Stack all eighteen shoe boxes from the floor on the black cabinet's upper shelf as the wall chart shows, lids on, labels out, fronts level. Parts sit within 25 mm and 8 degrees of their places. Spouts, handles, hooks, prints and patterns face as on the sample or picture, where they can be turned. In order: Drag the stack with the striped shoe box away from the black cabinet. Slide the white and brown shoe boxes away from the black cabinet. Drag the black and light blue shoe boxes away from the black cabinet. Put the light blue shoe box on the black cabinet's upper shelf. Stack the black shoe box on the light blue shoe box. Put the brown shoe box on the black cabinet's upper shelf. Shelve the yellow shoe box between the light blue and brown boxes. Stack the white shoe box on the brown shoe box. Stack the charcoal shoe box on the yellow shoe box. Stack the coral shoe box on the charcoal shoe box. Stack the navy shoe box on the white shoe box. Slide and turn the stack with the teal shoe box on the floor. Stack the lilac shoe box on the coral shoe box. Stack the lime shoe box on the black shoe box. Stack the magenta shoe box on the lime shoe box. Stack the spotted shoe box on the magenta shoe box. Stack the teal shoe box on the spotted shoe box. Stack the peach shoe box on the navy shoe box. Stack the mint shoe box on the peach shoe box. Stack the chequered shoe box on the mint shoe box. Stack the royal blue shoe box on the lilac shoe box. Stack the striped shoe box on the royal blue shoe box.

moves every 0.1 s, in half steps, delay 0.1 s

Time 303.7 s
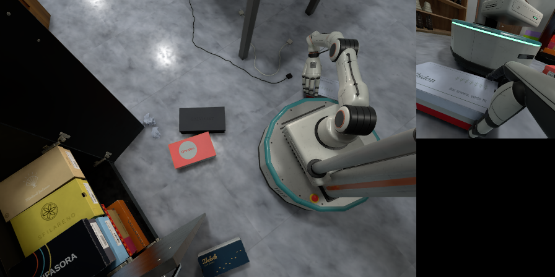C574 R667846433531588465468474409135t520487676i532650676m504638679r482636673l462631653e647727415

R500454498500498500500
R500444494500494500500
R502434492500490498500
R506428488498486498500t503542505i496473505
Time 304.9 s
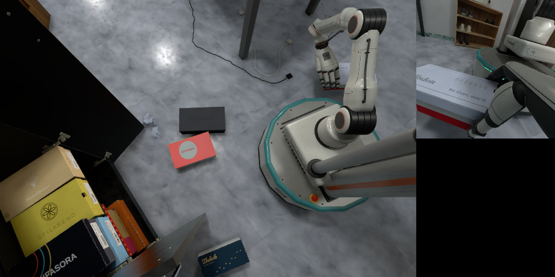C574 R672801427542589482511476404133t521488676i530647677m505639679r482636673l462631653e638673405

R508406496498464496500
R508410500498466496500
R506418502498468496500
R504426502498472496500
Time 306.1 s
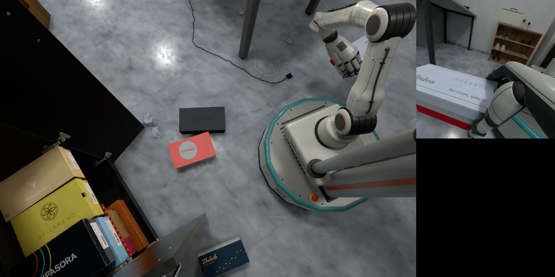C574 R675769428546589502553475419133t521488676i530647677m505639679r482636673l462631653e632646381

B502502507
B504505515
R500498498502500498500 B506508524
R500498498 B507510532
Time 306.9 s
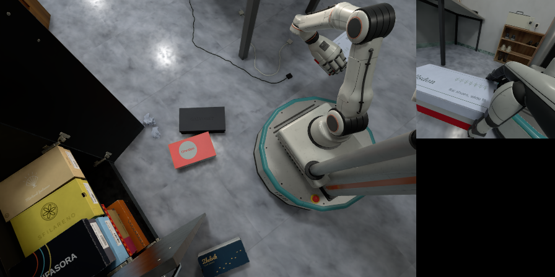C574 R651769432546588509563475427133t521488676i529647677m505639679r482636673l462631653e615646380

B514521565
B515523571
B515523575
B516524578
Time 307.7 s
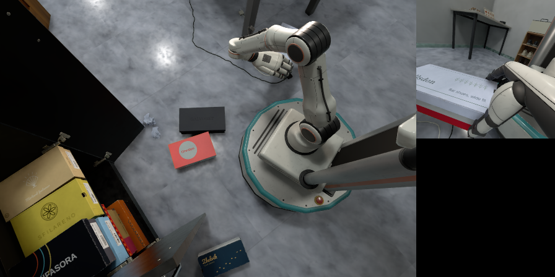C574 R576769424538588528588474461133t521488676i529647677m505639679r482636673l462631653e566647362

B517526581
B517526579
B516524576
B515523572
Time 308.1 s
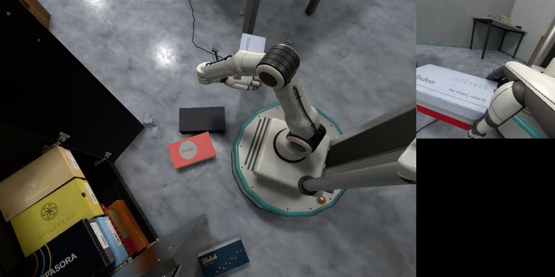C574 R537769405530588536595474484133t521488676i529647677m505639679r482636673l462631653e542647342

B514522570
B514521565
B512518558
Rt499537505i496475505m503474498r502494501 B511516552
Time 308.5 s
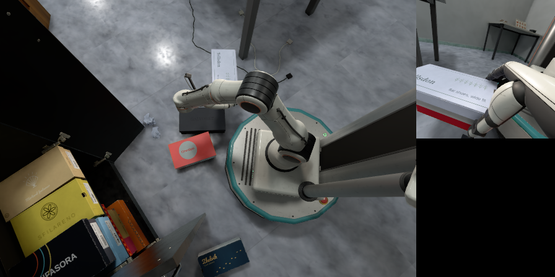C574 R509769382522588542597474504133t521488676i529647677m505639679r482636673l462631653e527647322

B510514544
B509512538
B506509530
B504506522
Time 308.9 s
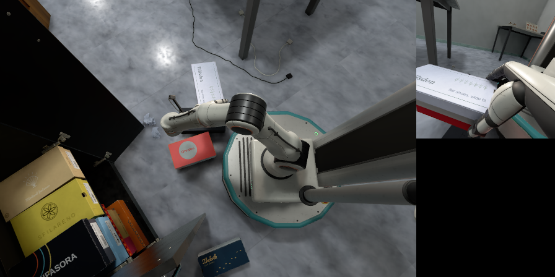C574 R493769364516588545595474517133t521488676i529647677m505639679r482636673l462631653e520647306

B503504514
hold
hold
hold
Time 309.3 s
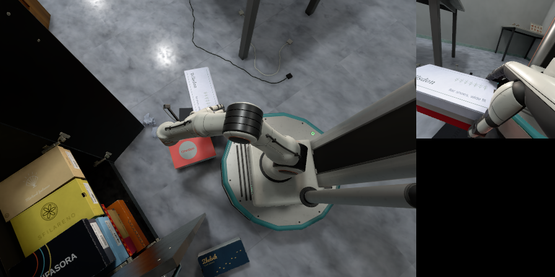C574 R489769357514588545594474522133t521488676i529647677m505639679r482636673l462631653e518647301

R498484501500494500500
R496466500500486500500
R492448501501478502500
R487434501503472501500
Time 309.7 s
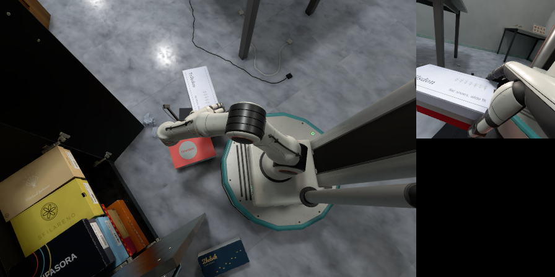C574 R488766358511588545593474527133t521488676i529647677m505639679r482636673l462631653e521644300

R485424500502468499500
R482418498502466499500
R480418497503464501500
R476418494503462501500
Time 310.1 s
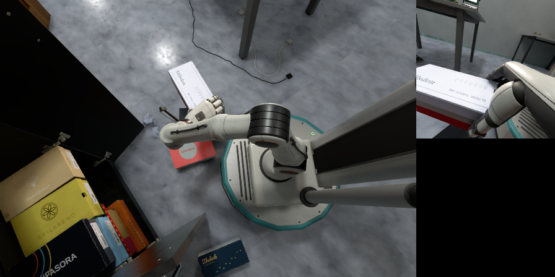C574 R484750358500588547584475548134t521488676i529647677m505639679r482636673l462631653e535636295

R473420491502464499500
R472422489502464499500
R470426488503464501500
R468424485501464502500
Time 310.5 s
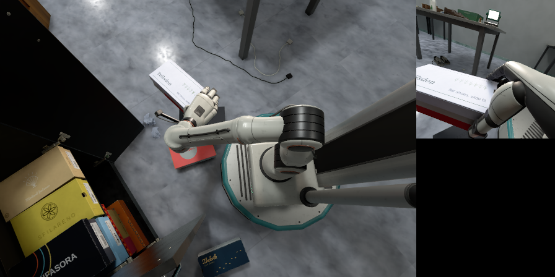C574 R478733356487588545567474570134t521488676i529647677m505639679r482636673l462631653e553630292

R467426481501464502500i497476505r501495501
R465430482501464502500
R464434480501464502500
R463434476501464502500
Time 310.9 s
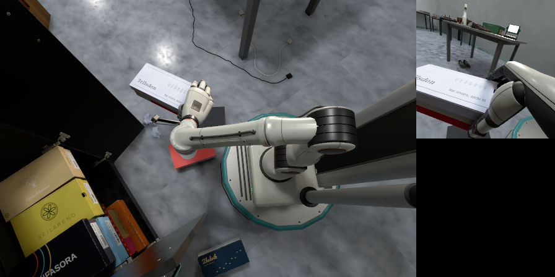C574 R470717352475588540545474586134t521488676i529647677m505639679r482636674l462631653e569628290

R461434472501464502500
R459438471501464502500
R456442470501464502500
R453446469501462502500
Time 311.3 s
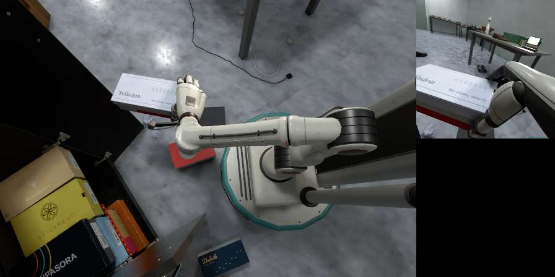C574 R460704346465588531520474595134t520488676i529647677m505639679r482636674l462631653e579628289

R452452470501462502500
R448456471499462503500
R444464472499464503500
R439470475499462503500
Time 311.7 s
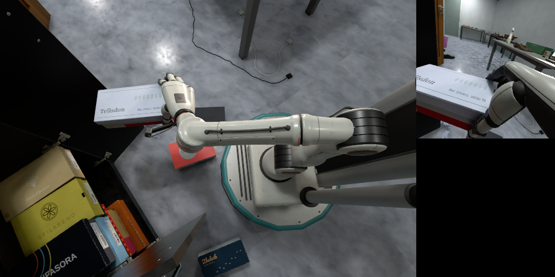C574 R449693339459589521492474596134t520488676i529647677m505639679r482636674l462631653e584629289

R434484479499462503500
R430494485499464503500
R424510491499464503500
R422520498499464503500
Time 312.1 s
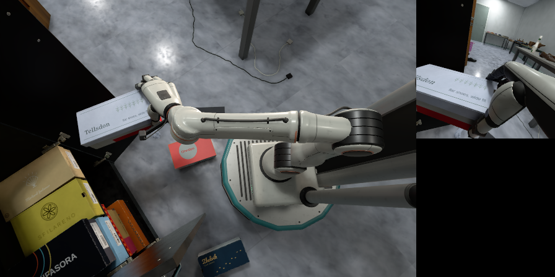C574 R434690333455589508465475590134t520488676i529647677m505639679r482636674l462631653e581628289

R431526505499468503500
R440526511500472504500
R455520511500480504500
R472514511500488504500
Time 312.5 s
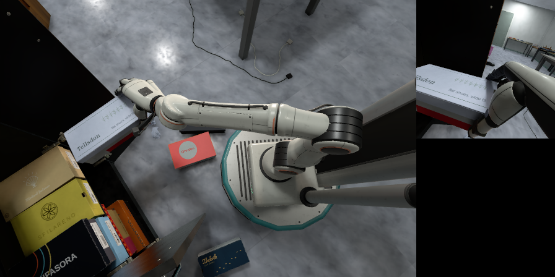C574 R419695332455589496443475579134t520488676i529647677m505639679r482636674l462631653e569628290

R488506507
hold
R501500502
R501498502499500503500t501537506i497477505m502473499r501496501
